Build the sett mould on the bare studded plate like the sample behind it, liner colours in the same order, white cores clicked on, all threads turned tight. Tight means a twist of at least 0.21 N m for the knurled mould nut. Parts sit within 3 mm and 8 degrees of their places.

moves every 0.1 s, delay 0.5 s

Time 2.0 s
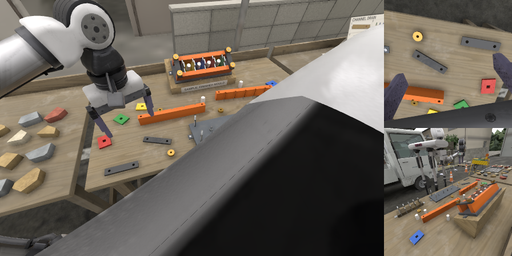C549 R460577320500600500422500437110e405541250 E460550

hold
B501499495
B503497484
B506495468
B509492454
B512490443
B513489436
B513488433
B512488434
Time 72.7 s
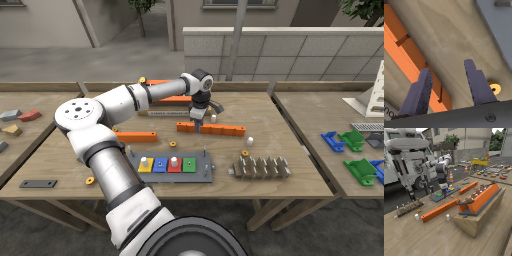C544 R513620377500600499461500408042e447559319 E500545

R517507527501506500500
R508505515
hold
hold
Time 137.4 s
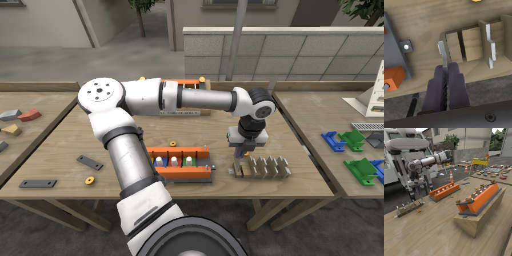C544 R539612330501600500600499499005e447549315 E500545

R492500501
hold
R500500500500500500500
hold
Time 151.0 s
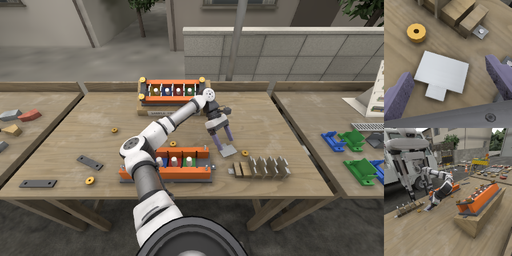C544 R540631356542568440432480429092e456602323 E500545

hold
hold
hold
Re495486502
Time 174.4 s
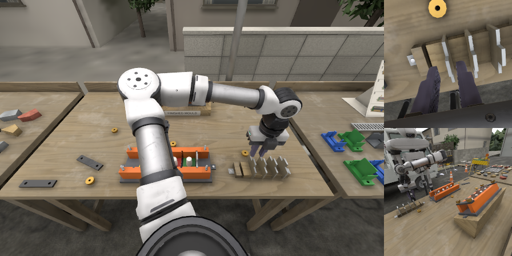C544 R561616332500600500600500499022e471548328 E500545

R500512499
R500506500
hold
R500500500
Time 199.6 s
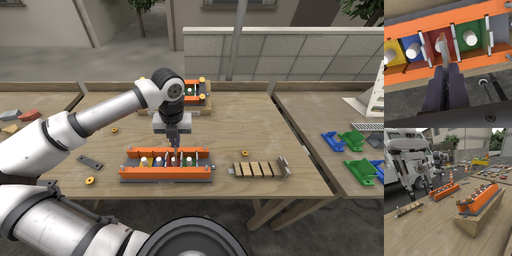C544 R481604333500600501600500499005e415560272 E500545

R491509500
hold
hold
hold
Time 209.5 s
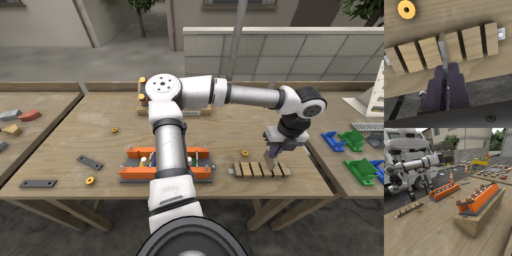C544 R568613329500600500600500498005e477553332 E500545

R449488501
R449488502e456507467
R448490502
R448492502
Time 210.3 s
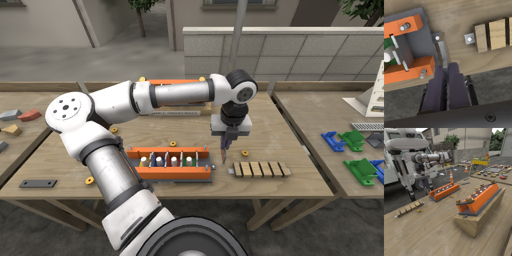C544 R524603331500600500600500498005e436554308 E500545

R448502501e479502455
R448501501e482506457
R448501502e487496456
R448501502e491494459
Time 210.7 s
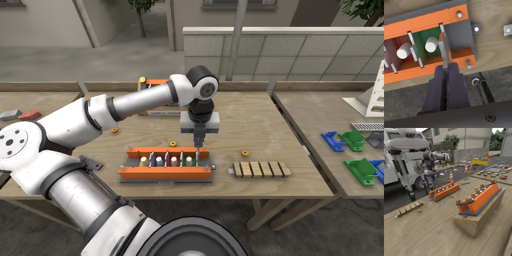C544 R501602332500600500600500498005e422558289 E500545

R448501502e492502465
R448503502499499500500
R451507502
R457512501500500500500
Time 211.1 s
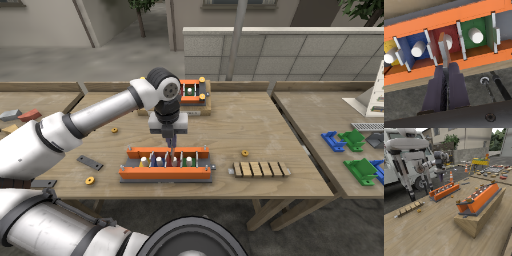C544 R478603333500600500600500498005e414558270 E500545

R468515501
R480515501
R491509500
hold
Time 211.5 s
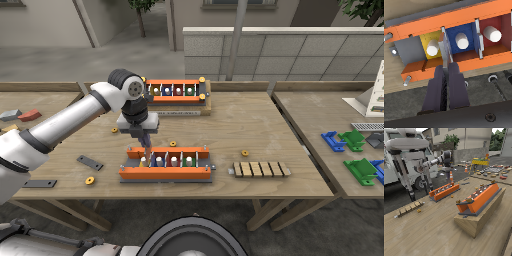C544 R456605335500600499600500499005e411561257 E500545

hold
hold
hold
R500502500
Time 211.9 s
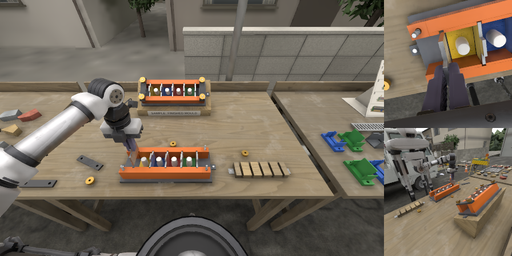C544 R446611335500600499600500499005e410565252 E500545

R500504500
R500505500
R500504500
R500504499
R500505499
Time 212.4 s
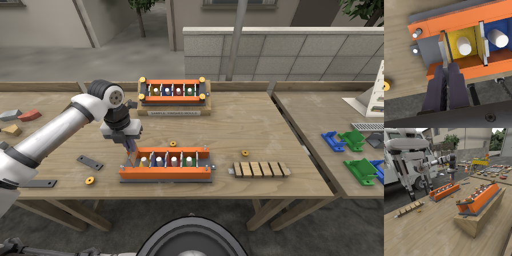C544 R446611335500600499600500499005e410566252 E500545

R500505500
R500505500
R500505500
R500504500
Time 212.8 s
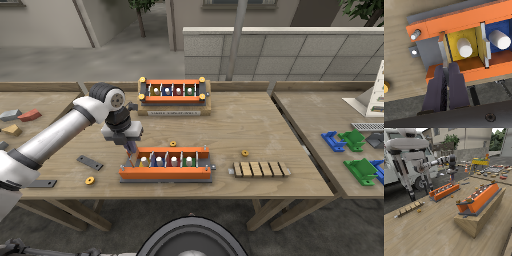C544 R446614335500600499600500499005e410567252 E500545

R500504500
R500505500
R500505500
R500504500
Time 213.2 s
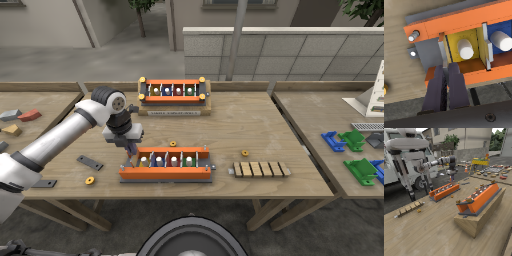C544 R446616335500600499600500499005e410568252 E500545

R500504500
R500505500
R500505500
R500504500
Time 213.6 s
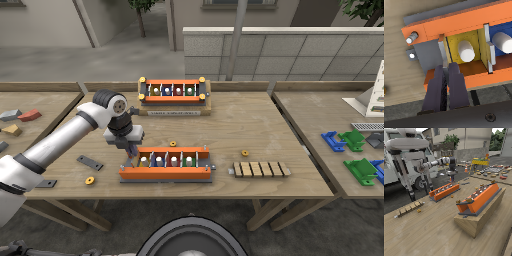C544 R446618335500600499600500499005e410569252 E500545

R500504500
R500505500
R500505500
R500505500
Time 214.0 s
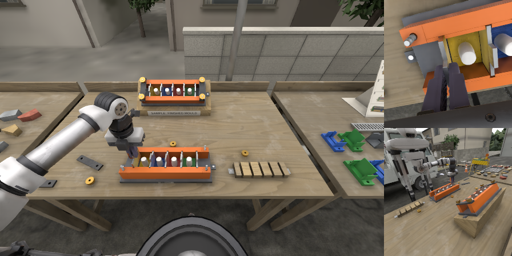C544 R446621335500600499600500499005e410570252 E500545

R500504500
R501504500
R501505500
R500505500
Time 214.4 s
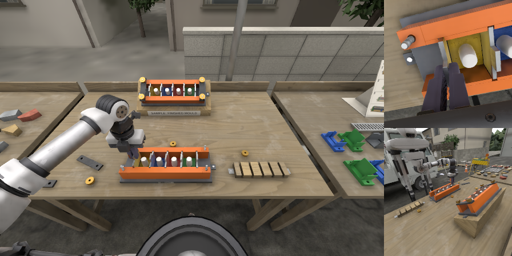C544 R446623335500600499600500499005e410571252 E500545

hold
hold
R500499500
hold
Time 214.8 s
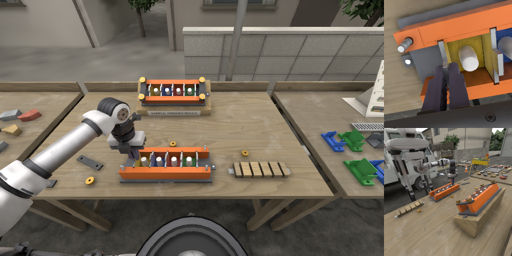C544 R446625335500600499600500499005e410572252 E500545

hold
hold
R500500500500500500511
hold
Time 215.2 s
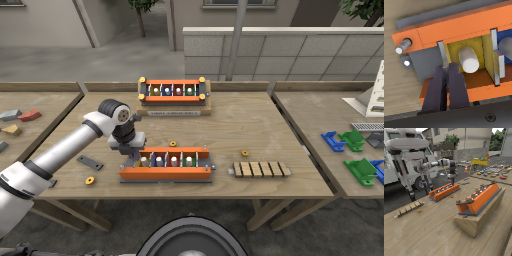C544 R446626335500600499600500499005e410573252 E500545

hold
hold
hold
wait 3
R497489500500498500500
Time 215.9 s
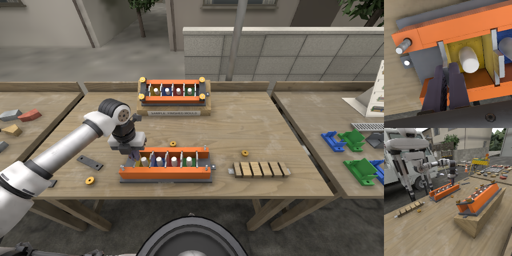C544 R446626335500600499600500499016e410572252 E500545

R493478500500495500528
R484478501500490500500
R475485503500484500500
R469491503500481500500
R466496503500481500500
R465501504500481501500
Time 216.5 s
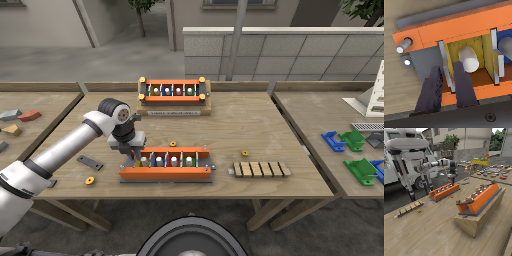C544 R445622335500600499600500501016e410570251 E500545

R465505504500481501500
R466508504500482500500
R466510503500482500500
R466510504500481501500
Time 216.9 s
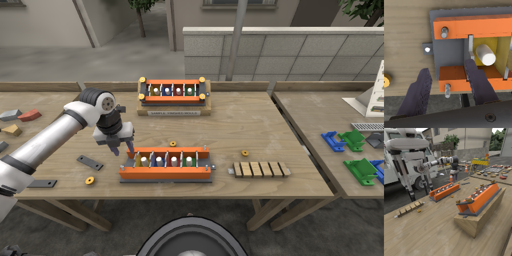C544 R434616336500600499597500524044e410567249 E500545

R466510504500481501500
R466510504500481501500
R466510504500481500500
R466510503500482500500
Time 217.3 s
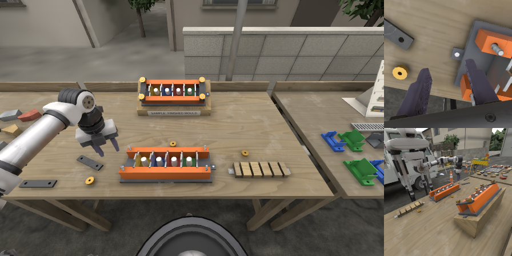C544 R419619338501600499586500550044e410568248 E500545

R467510504501482501500
R469509504501483501500
R473508503500485501500
R484504501500491501500
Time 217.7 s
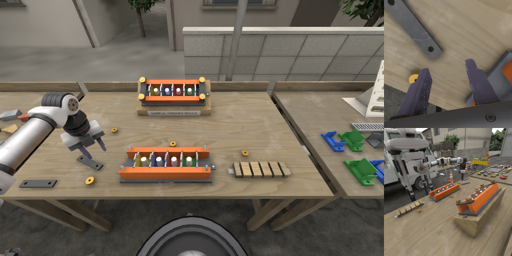C544 R404623340500600499568500573044e410570250 E500545

hold
R500500500500500500500
R500500500
hold
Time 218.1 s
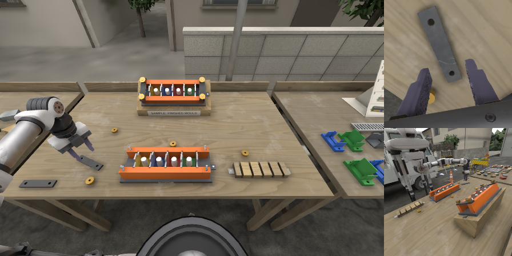C544 R389627342501600500546500589044e410571254 E500545

R501501500
R504510499e499510499
R507521498e499514496
R507526498500499500500
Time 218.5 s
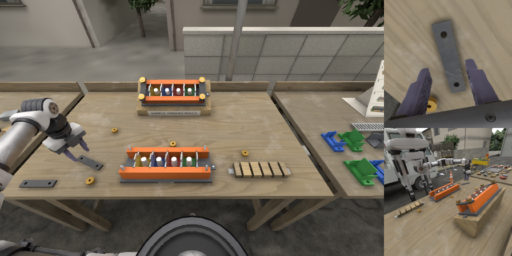C544 R387628342500600500542500591044e410572254 E500545

R505524499
R503519500
R501514500
R501508500
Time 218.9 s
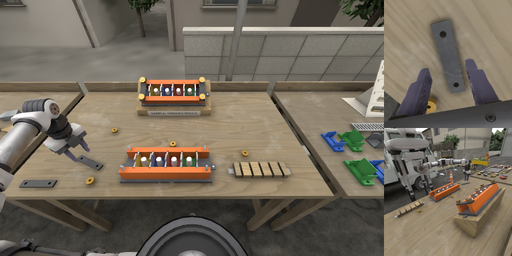C544 R388631342500600500542500591044e410575253 E500545

R500503500
R500501500
R500501500500500500472
hold
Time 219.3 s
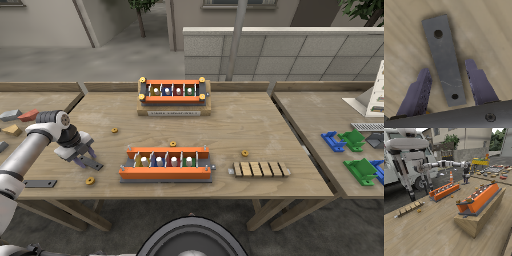C544 R390640341500600500541500591044e410579253 E500545

hold
hold
hold
hold
hold
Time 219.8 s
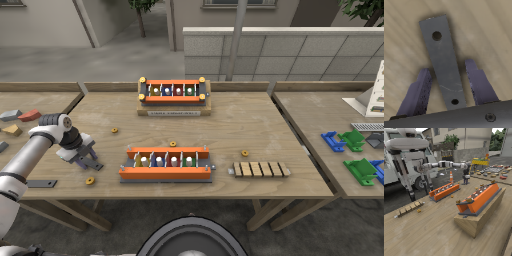C544 R390642341500600500541500591044e409579252 E500545

hold
R502489499500502500500
R506477498500505500500
R514472498500511500500
R522475498500516500500
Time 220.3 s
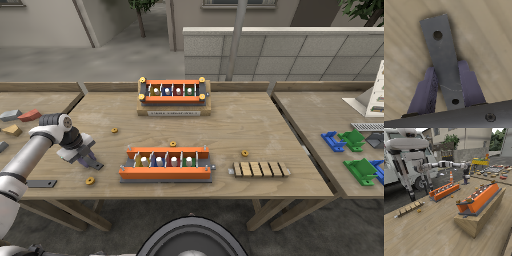C544 R390642341500600500541500591027e409579252 E500545

R527477498500519500500
R529479497500519500500
R529479497500519500500
R528480497499519500500
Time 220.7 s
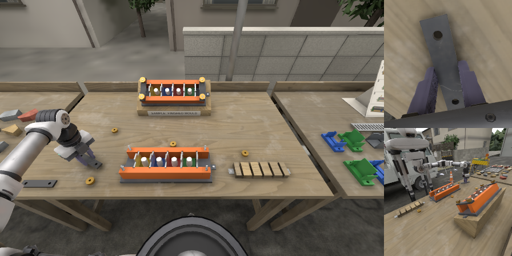C544 R393634341500600500549500587027e409575251 E500545

R529479497499519499500
R530480497500519499500
R530483497500519500500
R531486497500519500500e500499500
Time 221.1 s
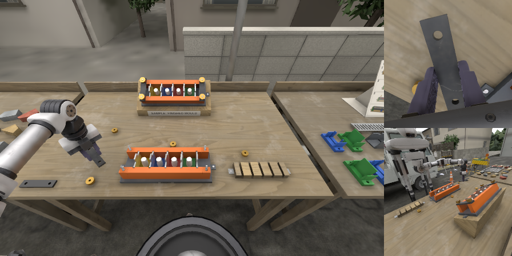C544 R405625339499600500572500570027e410571248 E500545

R533491497500519499500e500501502
R534497496500519499500
R535499497500519500500
R534500497500518500500
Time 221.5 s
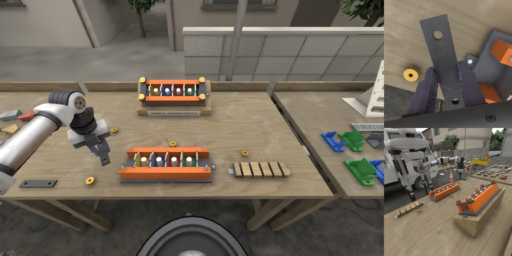C544 R418617338499600500589501546027e410566248 E500545

R529503497500517500500
R522506497500514499500
R513505498500508499500
hold
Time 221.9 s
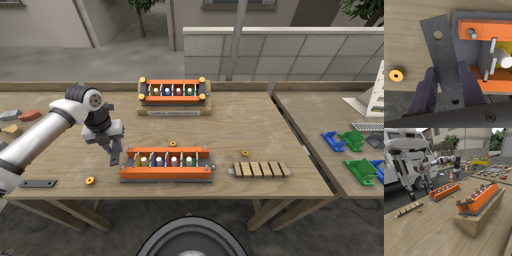C544 R433615336499600500598501519027e410566249 E500545

hold
hold
R499500500
R497500500
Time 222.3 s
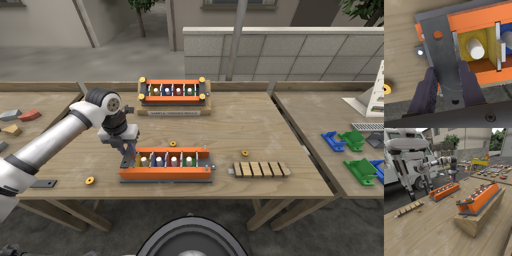C544 R443617335500600500600500499027e410568250 E500545

R496500500
R496500500
R496500500
R496500500
R496500500
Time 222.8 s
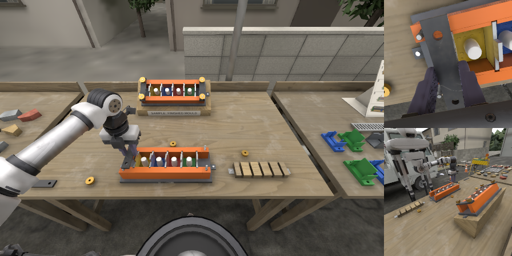C544 R442617335500600500600500499027e410568250 E500545

R496500500
R495500500
R495500500
R496500499
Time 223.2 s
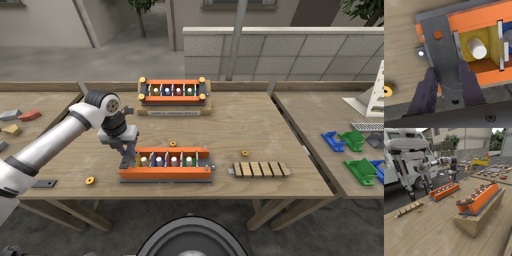C544 R441617335500600500600500499027e410568250 E500545

R496500499
R496500500
R496500500
R497501500
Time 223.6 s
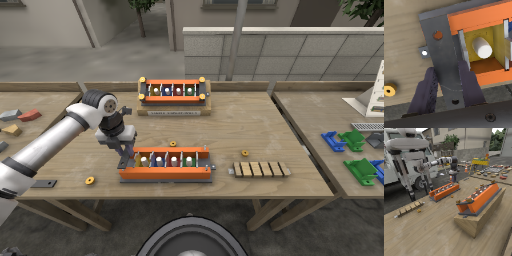C544 R439618335500600500600500499027e410568249 E500545

R499503500
R500504500
R501504500
R500504500
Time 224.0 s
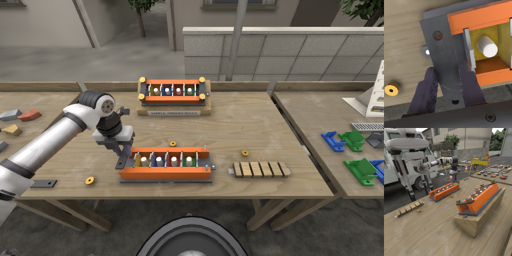C544 R437618335500600500600500499027e410569248 E500545

R500504500
R500505500
R500505500
R500504500
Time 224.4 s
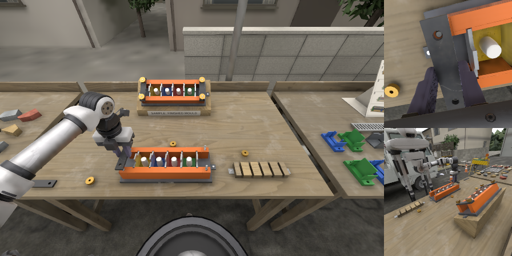C544 R437620335500600500600500499027e410569248 E500545

R500504500
R500504500
R500504500
R500504500
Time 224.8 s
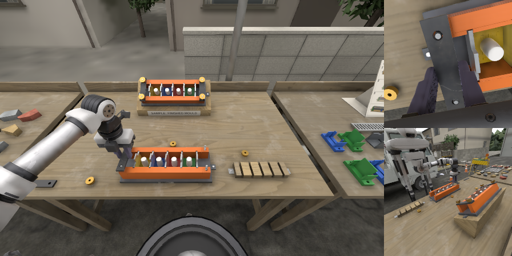C544 R437622335500600500600500499027e410571248 E500545

R500505500
hold
R501501500
hold
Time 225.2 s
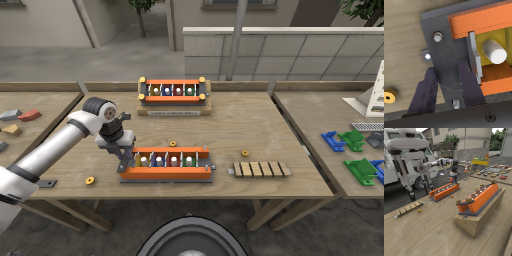C544 R437624335500600500600500499027e410572248 E500545

hold
R500500500500499500500
hold
hold
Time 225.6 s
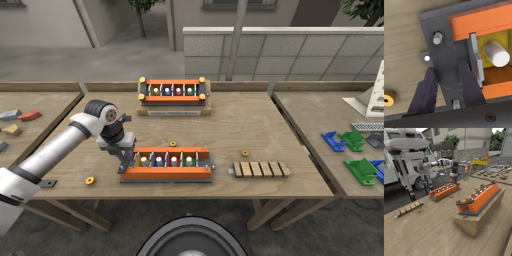C544 R437626335500600500600500499027e410572248 E500545

R500500500500500500510
R500500500500500500509
hold
hold
hold
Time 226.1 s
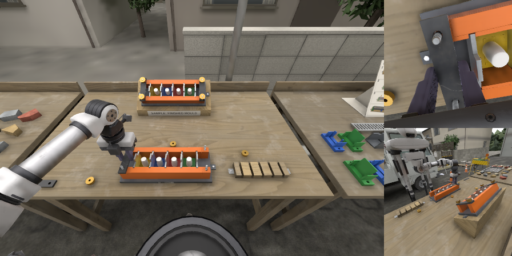C544 R437626335500600500600500500027e410572248 E500545

hold
hold
hold
R498487499
R492475498500497500508
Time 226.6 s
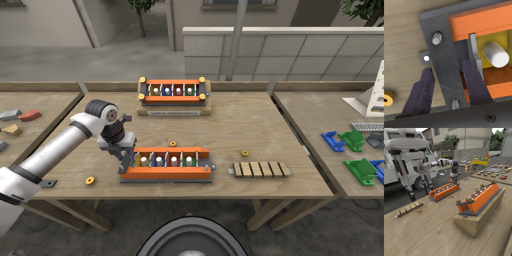C544 R437626335500600500600500500036e410572248 E500545

R475480495500487500500
R458492492500477500500
R449501489500473500500e501502483
R447505488500472500500e501504484
R446507489500473500500e501503486
R445507489500473501500e500504492
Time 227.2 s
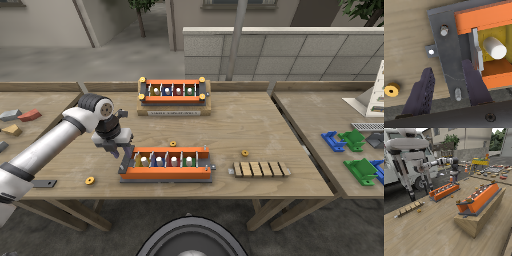C544 R432619334500600500600500508036e410569246 E500545

R446507489500473501500
R446508489500473500500
R446508489500473500500
R446507489499473501500
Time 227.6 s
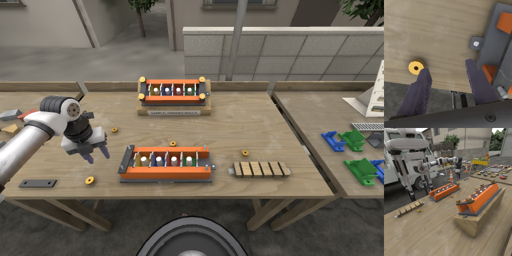C544 R409620329500600500588500547044e410569239 E500545

R446506489499474501500
R447506489500474501500
R448507490500474501500
R450507491500475501500
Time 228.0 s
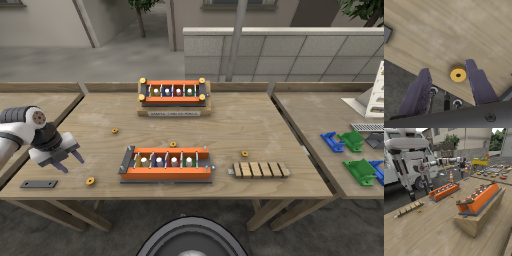C544 R385624325501600500562499579044e410572238 E500545

R458505493500479501500
R468504494500484501500
R483502497500491501500
R494500500
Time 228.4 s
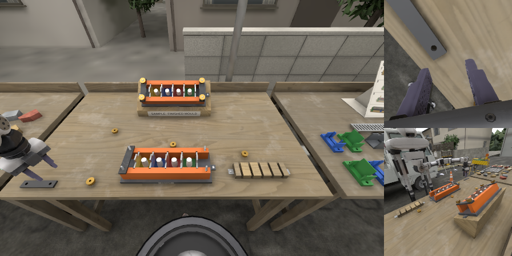C544 R362627320501600500526500597044e410573243 E500545

hold
hold
hold
hold
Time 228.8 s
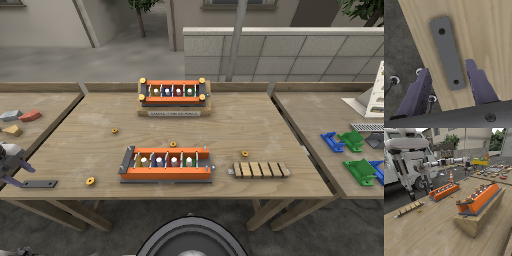C544 R348629317501600500501500600044e410574251 E500545

R505510501
R509521501
R508526501
R506525501
R503520501
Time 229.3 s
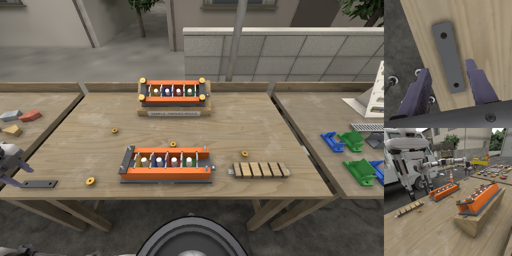C544 R347628318500600500501500600044e410574251 E500545

R501515500
R500508500
hold
R500501500500500500472
